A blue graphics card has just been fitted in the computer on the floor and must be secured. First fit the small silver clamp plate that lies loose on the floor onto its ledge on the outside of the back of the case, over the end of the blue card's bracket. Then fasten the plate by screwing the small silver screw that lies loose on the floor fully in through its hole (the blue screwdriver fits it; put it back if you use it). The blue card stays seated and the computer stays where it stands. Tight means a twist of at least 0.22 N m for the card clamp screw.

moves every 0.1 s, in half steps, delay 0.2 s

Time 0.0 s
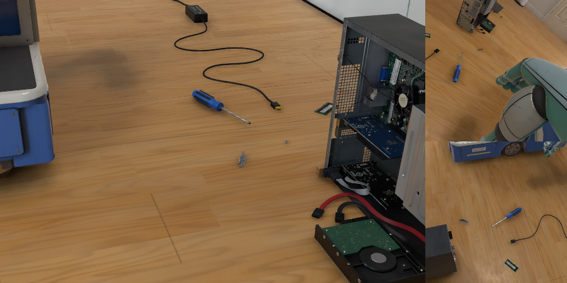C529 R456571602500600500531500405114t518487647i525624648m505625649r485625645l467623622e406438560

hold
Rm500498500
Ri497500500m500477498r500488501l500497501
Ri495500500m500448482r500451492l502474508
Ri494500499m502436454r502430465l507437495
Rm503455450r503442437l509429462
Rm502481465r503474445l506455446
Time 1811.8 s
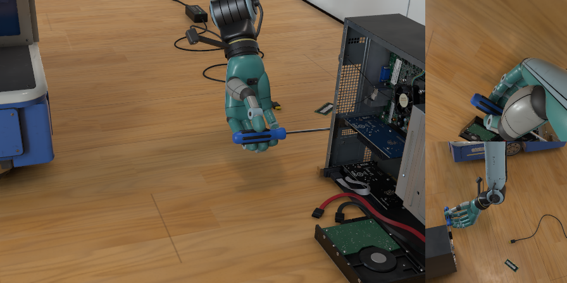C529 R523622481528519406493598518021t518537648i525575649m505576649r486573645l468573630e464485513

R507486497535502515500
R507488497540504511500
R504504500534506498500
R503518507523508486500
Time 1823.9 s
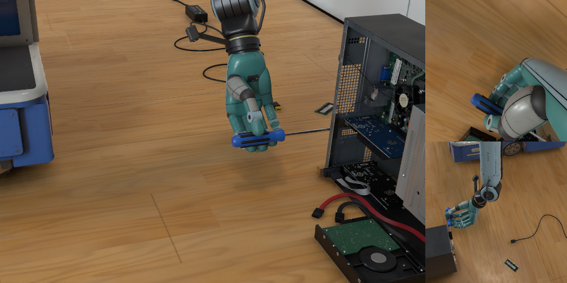C529 R523624482526538411493592538021t518537648i525575649m504576649r485573645l468573630e467476508

R506486494540498511500
R507478488527494517500t498519494m501493497r500497499
R509470485511490521500
R509474489491492515500
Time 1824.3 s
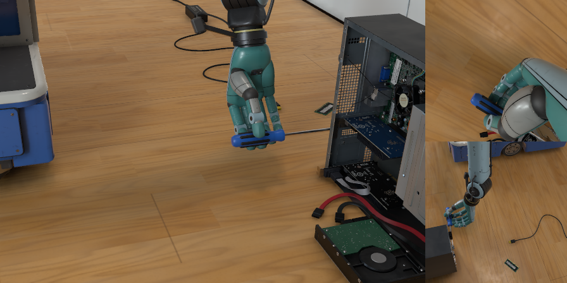C529 R523623481524557421486582555021t518537648i525575649m505576649r485572645l468573630e473466501

R506486494474494505500
R503498502464496494500
R502504504461498488500
R502510508470502484500
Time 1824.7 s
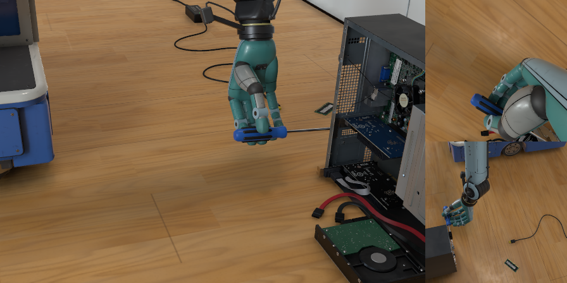C529 R523620480524554419479584550021t518537648i525575649m505576649r485572645l468573630e474465501

R501512510484504483500
R501512510
R503506507498502492500
hold
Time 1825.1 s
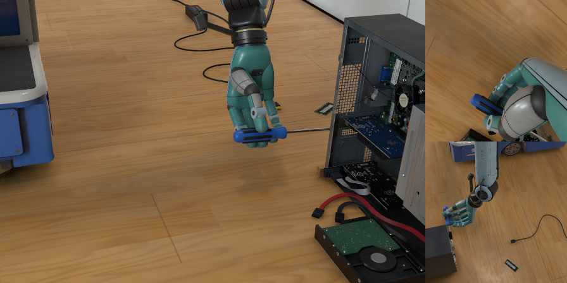C529 R523621480526540412486592537021t517536648i525575649m505576649r485572645l468573630e470473507

hold
R503498502
hold
R502498504
R504498509500506500500
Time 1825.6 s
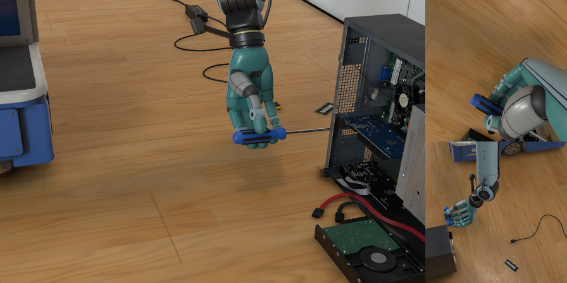C529 R523622481526539412488592537021t517536648i525575649m505576649r485572645l468573630e469474508

R502496515502510501500
R501494514513510506500t500520494i499489497
R502492508526508507500
R504490500537504509500
R504492493541500509500
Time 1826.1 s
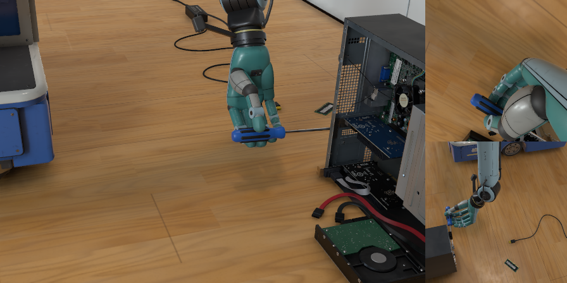C529 R523621483522541412488591540021t518537648i525575649m505576649r485572645l468573630e470473507

R507494481532490506500
R507498469518480502500
R507502474496480495500
R505504484479486492500
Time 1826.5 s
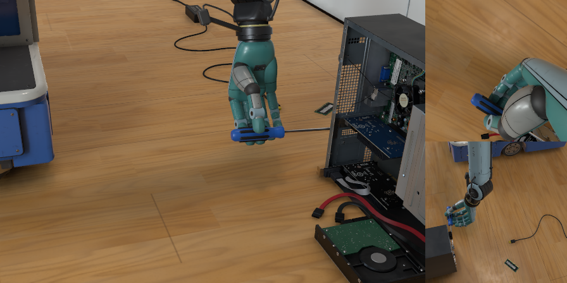C529 R523621482521558421484582556021t518537648i524575649m505576649r485572645l468573630e474465500

R504506498466494486500
R502506504462498486500
R503502511470504488500
R501500517481510493500
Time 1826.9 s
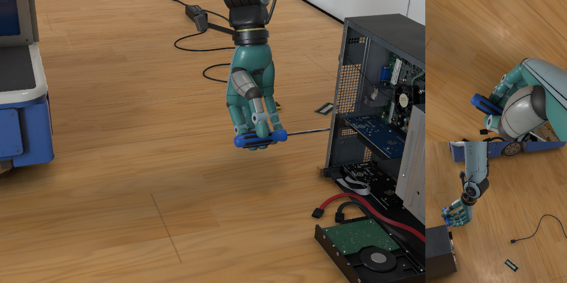C529 R523622479529549418483587546021t518537648i524575649m505576649r485572645l468573630e471470503

R501496517490510496500
hold
hold
hold
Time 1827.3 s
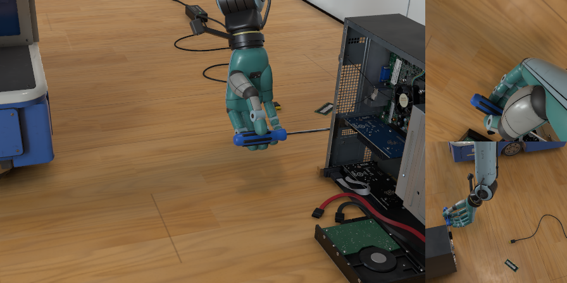C529 R523622480527539412488592537021t518536648i524575649m505576649r485572645l468573630e468474507

hold
R504490505498502503500
R504484505499504509500
R504482505510504514500
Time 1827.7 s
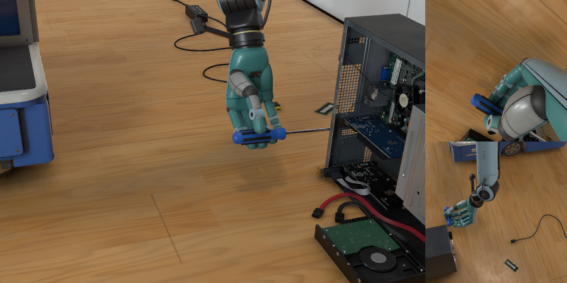C529 R523622481526539412488592537021t518536648i524575649m505576649r485572645l468573630e468475508

R503484502524504515500
R506488499537504513500
R506492494540502511500
R505506489534498498500
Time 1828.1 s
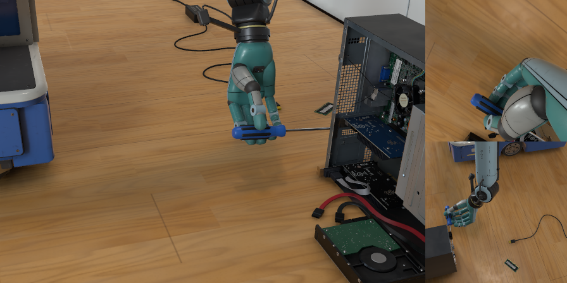C529 R523620482521548415482588545021t518537648i524575649m505576649r485572645l468573630e472470505

R504520486524494484500
R501524491502494478500
R501520498482496480500
R502512504468498483500
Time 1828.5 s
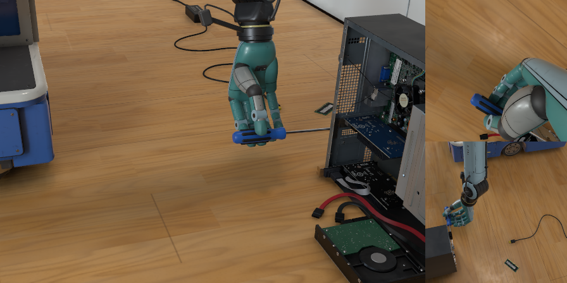C529 R523622480525558423484581556021t518536648i524575649m505576649r485572645l468573630e473466499

R503508507462500486500
R503496507468502492500
R502488508478504501500
R503484507488504504500
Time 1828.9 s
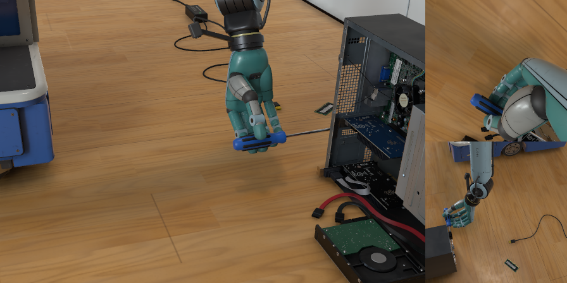C529 R523624480528545415489589544021t518536648i524575649m505576649r485572645l468573630e469472504

R503488507
hold
hold
R503498502
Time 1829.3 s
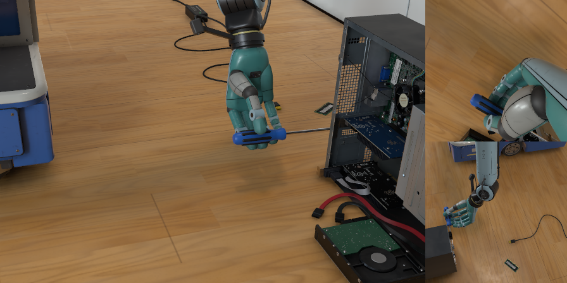C529 R523622481526539412489592537021t518536648i524575649m505576649r485572645l468573630e467475507

hold
R503498502
R502496508500506500500
R502496515502510504500
R503494514513510506500
R503492507525506509500
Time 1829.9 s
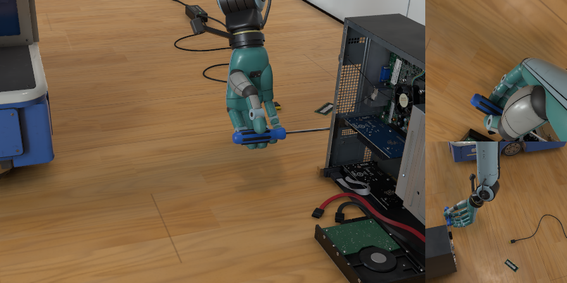C529 R523622481525539411489592537021t518536648i524575649m505576649r485572645l468573630e467475508

R503490499536504510500
R506490494540500511500
R507494481532490506500
R508500472520480498500
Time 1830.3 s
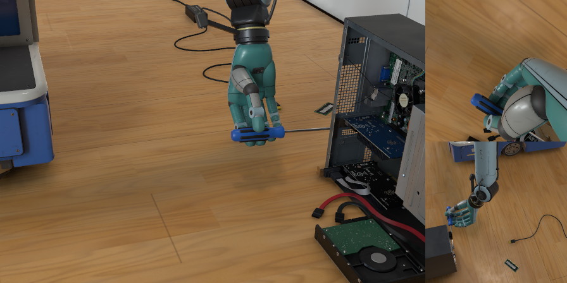C529 R522621483520550416486586548021t518536648i524575649m505576649r485572645l468573630e471469504

R507506474498480492500
R504508486480488487500
R502508497466494486500
R502506504462500486500
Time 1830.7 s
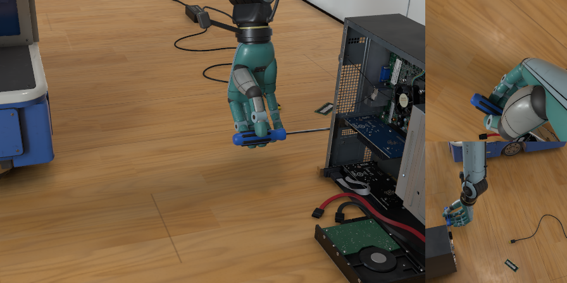C529 R523622479527557422482582554021t518536648i524575649m505576649r485572645l468573630e472467500

R502502513469504490500
R501496517480510495500
R501494517
hold
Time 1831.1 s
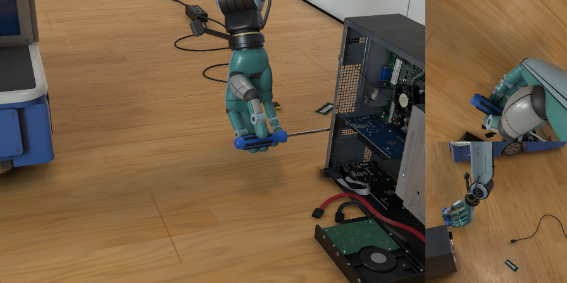C529 R523623479529541414487591539021t518536648i524575649m505576649r485572645l468573630e467475506

hold
hold
hold
R502500508502506497500
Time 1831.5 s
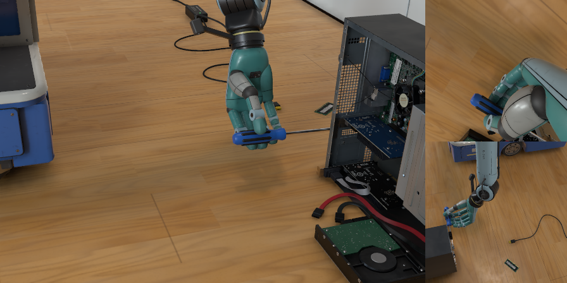C529 R523622481527539412488592537021t518536648i524575649m505576649r485572645l468573630e467476507

R501502514505510496500
R502502513514510499500
R503498507526506504500
R504492500537504509500
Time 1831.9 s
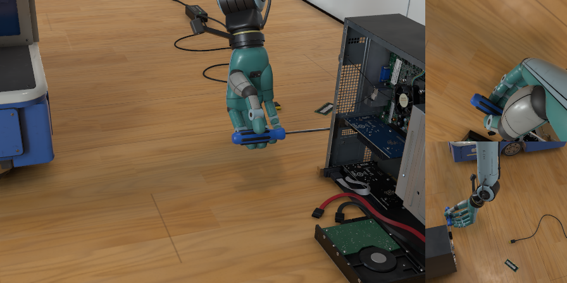C529 R523623482524540412490591539021t518536648i524575649m505576649r485572645l468573630e467476507

R505490496541500509500
R507494485533494504500
R506502478518486497500
R504506482497488493500
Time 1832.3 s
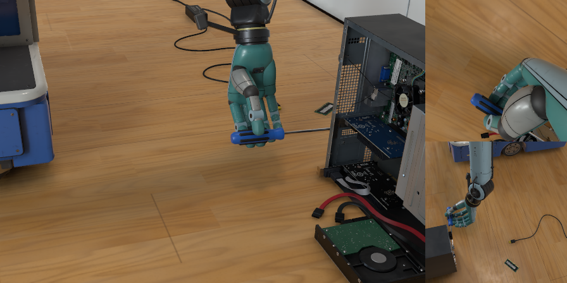C529 R523623482522557421487582555021t518537648i524575649m505576649r485572645l468573630e471467501

R504508490479492489500
R503506499466498486500
R502506504462500486500
R502496508466502493500
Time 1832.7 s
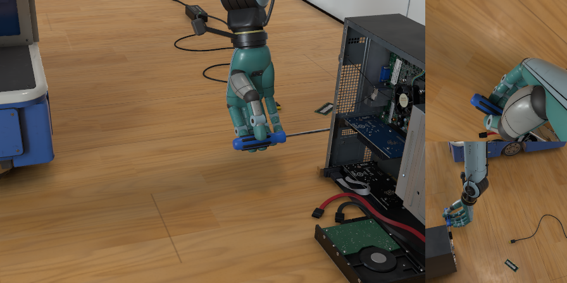C529 R523624480528552419487586550021t518536648i524575649m505576649r485572645l468573630e469470501

R504488509478504501500
R504486509488504504500
R503490507495502504500
hold
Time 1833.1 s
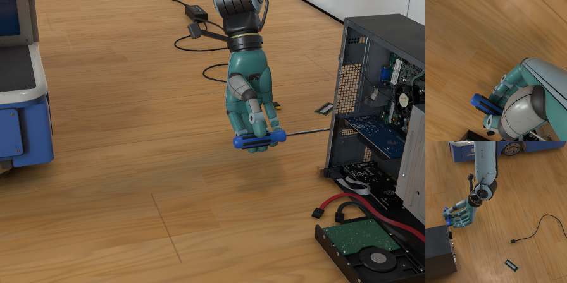C529 R523623480527539412489592538021t518536648i524575649m505576649r485572645l468573630e466476506

R503496502
Rt498520493i500488496m499494497
hold
R504496500500500500500
R504492498498496503500
R506486494500494507500
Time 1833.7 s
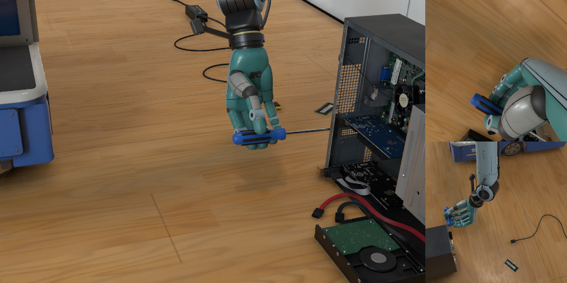C529 R523622481526539412488592537021t517536648i525575649m504576648r485572645l468573630e466476507

R505484491512494512500
R507484493525496513500
R506486494535500515500
R505490496539502512500
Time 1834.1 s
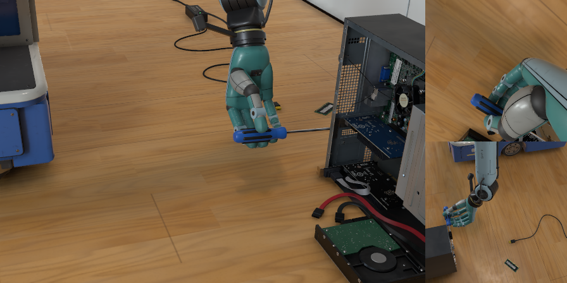C529 R523621480527544414483590540021t517536648i525575649m504576648r485572645l468573630e468472505

R503502507532508501500
R501514514521514489500
R498520518501514484500
R501516514482510484500
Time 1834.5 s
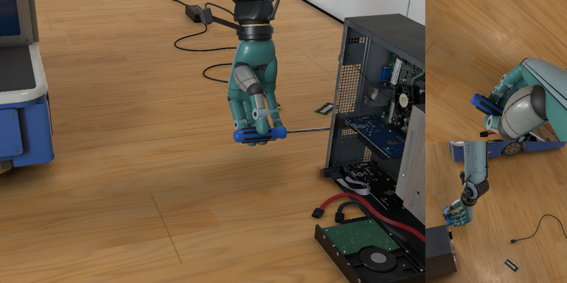C529 R523621481523558422482581555021t517536648i525575649m504576648r485572645l468573630e472466500

R501512510467506485500
R503506507461502488500
R505492496467492496500
R506480487479486508500
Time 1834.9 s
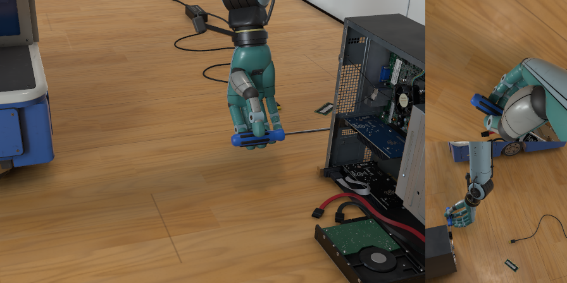C529 R523623482523547415490588546021t517536648i525575649m504576648r485572645l468573630e467473505

R508474484501486514500
R507478488518490516500
R507484493533496515500
R506490494538500514500
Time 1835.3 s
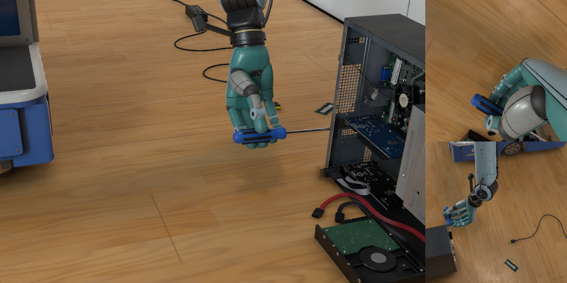C529 R523621480527544414483590541021t517536648i525575649m504576648r485572645l468573630e468472505

R506502494533500504500t500520494m501495499
R503514495521500492500
R501518498501500484500
R501514503481500481500
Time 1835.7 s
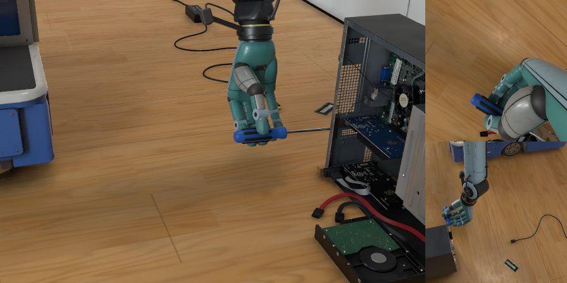C529 R523621480525559423479581555021t518536648i525575649m505576649r485572645l468573630e472465499

R501510506468500483500
R501506506463500484500
R503500511468504492500
R501492514479508499500
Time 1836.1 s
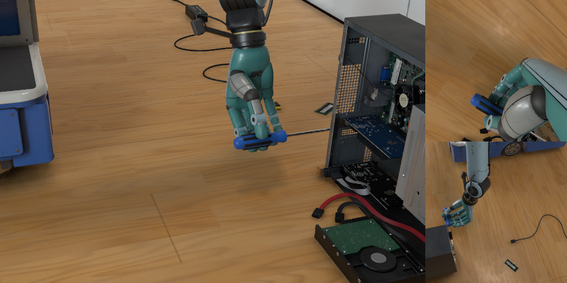C529 R523623479530547417487588545021t518536648i525575649m505576649r485572645l468573630e467472503

R502490513489508503500
hold
hold
R502498504
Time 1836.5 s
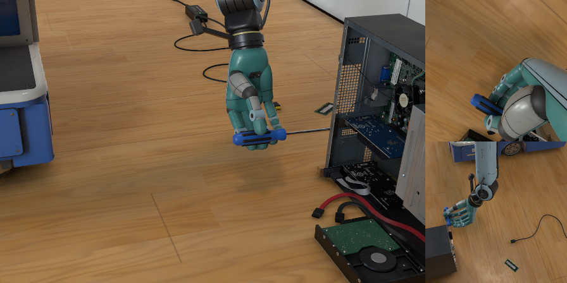C529 R523622481527539412488592537021t518536648i525575649m505576649r485572645l468573630e465476506

hold
hold
R505494496499494502500
R506490490501490506500
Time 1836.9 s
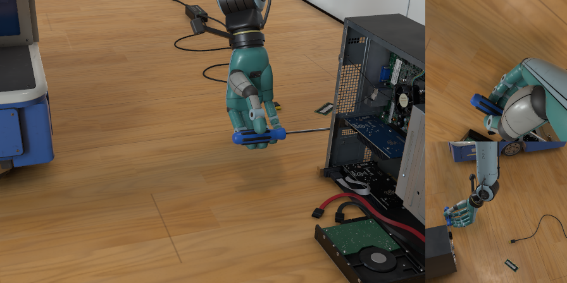C529 R523622481526539412488592537021t518536648i525575649m505576649r485572645l468573630e465476507

R506486487511492509500
R506486490523496512500
R504488493535498515500
R505490496539502512500
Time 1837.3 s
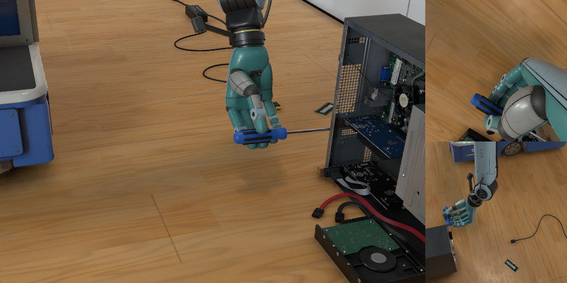C529 R523621480528543414483590540021t518536648i525575649m505576649r485572645l468573630e467472505

R502498508533510504500
R499508521520518494500
R497514524500518488500
R498512518480514487500
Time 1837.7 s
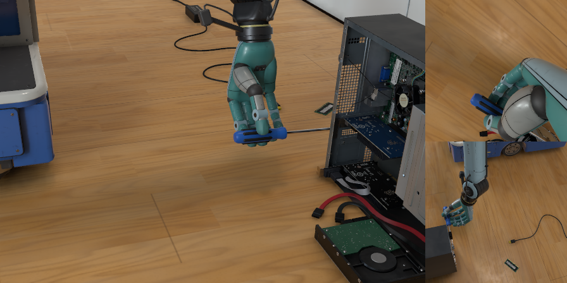C529 R523621481524559422482581556021t518536648i525575649m505576649r485572645l468573630e472466499

R500510512466506486500
R503506507461502488500
R504498493468490494500
R507488481479482504500
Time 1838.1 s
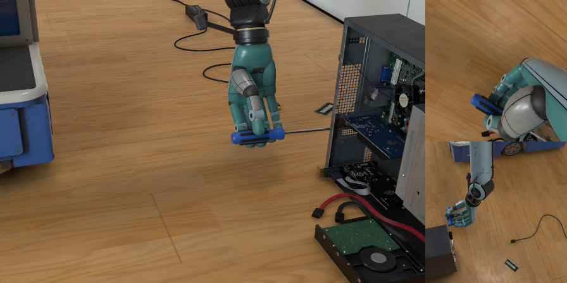C529 R523623482522547415490588546021t518536648i525575649m505576649r485572645l468573630e467473505

R506482478501482510500
R505482484519488514500
R505486491533494515500
R504490493539500512500
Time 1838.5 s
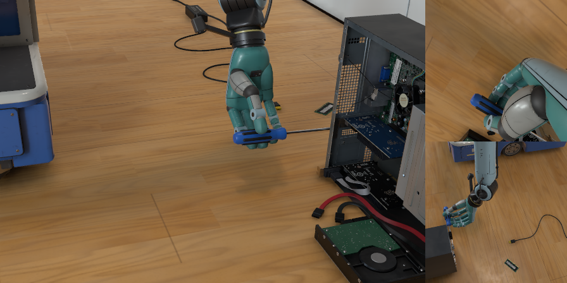C529 R523621480528544414484590541021t518536648i525575649m505576649r485572645l468573630e467472505

R504502498534502502500
R502512501521504492500
R500518504499504486500
R501516506480504483500m500494498r500498500
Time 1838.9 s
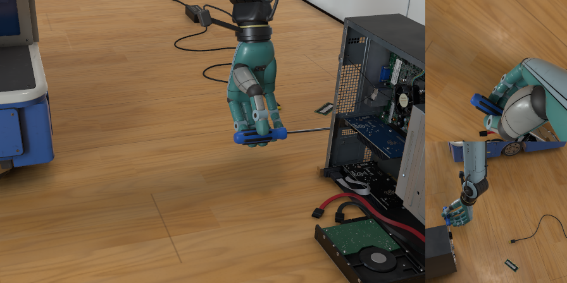C529 R523621480526558423480581554021t518536648i525575649m505576649r485572645l468573630e471466499

R501512506468502483500
R501506506463502484500
R502498508469504493500
R503488511478506501500
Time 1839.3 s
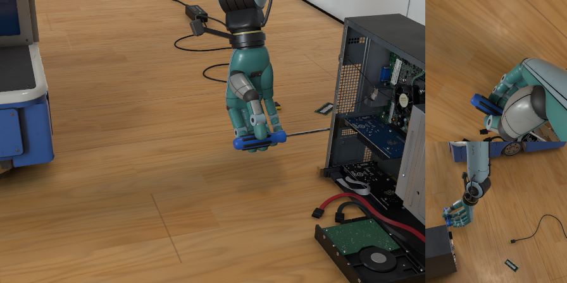C529 R523623480529547417488588546021t518536648i525575649m505576649r485572645l468573630e466473503

R503488511
R502490508
hold
R503496502499500502500i500489497r501497499
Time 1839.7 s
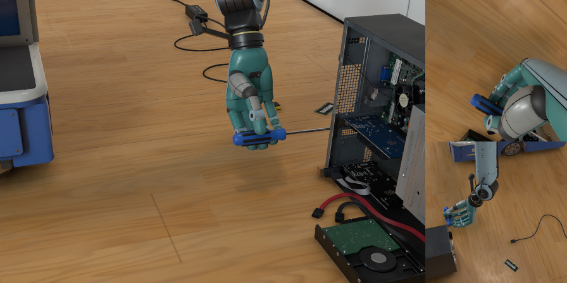C529 R523622481527539412489592538021t518536648i525575649m505576649r485572645l468573630e465476506

hold
R502498501
hold
R502496501
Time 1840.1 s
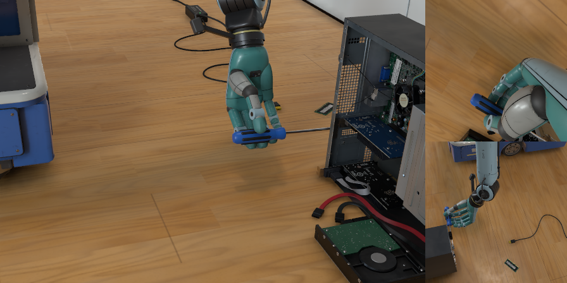C529 R523622481526539412488592537021t518536648i526575649m505576649r486572645l468573630e465476507

R503492502498502503500
R504486505499504509500
R504484505509506512500
R503484502522504514500
R504486498532504513500
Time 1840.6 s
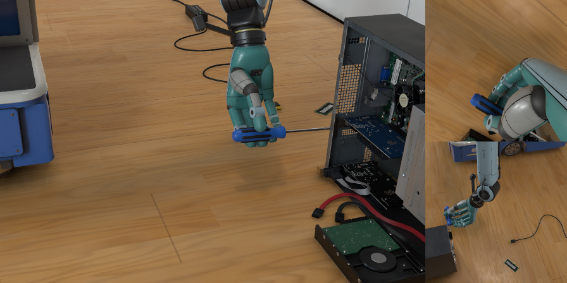C529 R523621481524540412486592537021t518536648i526575649m505576649r486572645l468573630e466475507

R503488495539502512500
R504490493542504512500
R504490493542504512500
R504492493542504512500
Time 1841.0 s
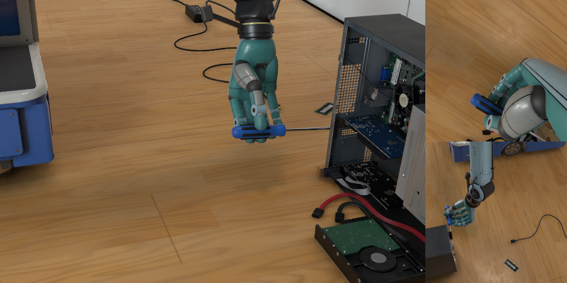C529 R523620482520557420480582553021t518537648i526575649m505576649r486572645l468573630e471467501

R504494493540502511500
R503508488533496499500
R502522485523492486500
R500526488501492479500e482512491
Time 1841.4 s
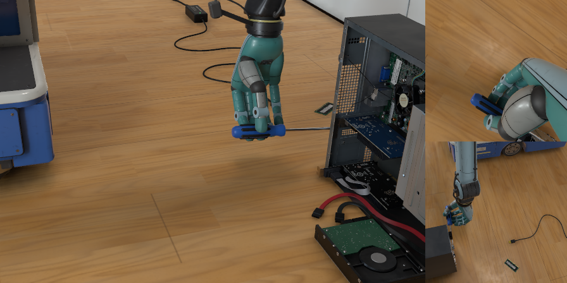C529 R523620481516573433477568569021t518537648i526575649m505576649r486572645l468573630e476461493

R500520496482496480500e464528520
R500512504468498483500
R500506507463502484500
R502496508468502492500
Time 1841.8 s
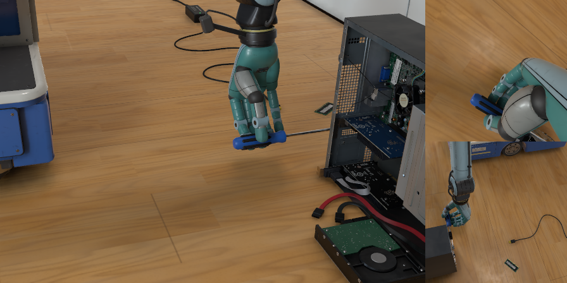C529 R523623480524569431481573566021t518537648i526575649m505576649r486572645l468573630e472464493

R502488508477504500500
R502484508487504506500
hold
hold
